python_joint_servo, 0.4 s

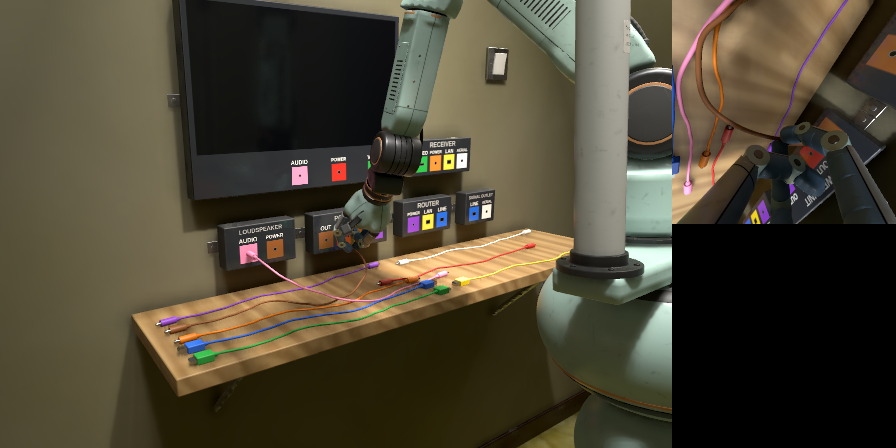R joints -28 35 129 47 -28 -18, 463 171 892, 58 -3 -81, 81 -5 58, 14, tips 0 29 103, 8 0 141, -8 -1 141. Torso joints 312. Base. Camera -368 763 1171, 81 -54 -22, -56 -83 -1
arm.servo_j([-0.493, 0.607, 2.248, 0.814, -0.482, -0.316])
arm.gripper.move(0.014)
arm.move_thumb(0.000, 0.029, 0.103)
arm.move_index(0.008, 0.000, 0.141)
arm.move_middle(-0.008, -0.001, 0.141)
torso.move(0.312)
base.move(0.000, 0.000, 0.000)

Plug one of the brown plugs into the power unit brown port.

arm.servo_j([-0.447, 0.646, 2.144, 0.764, -0.419, -0.363])
arm.gripper.move(0.023)
arm.move_thumb(0.000, 0.029, 0.102)
arm.move_index(-0.015, -0.004, 0.126)
arm.move_middle(0.016, -0.003, 0.126)
base.move(0.000, 0.000, -0.001)
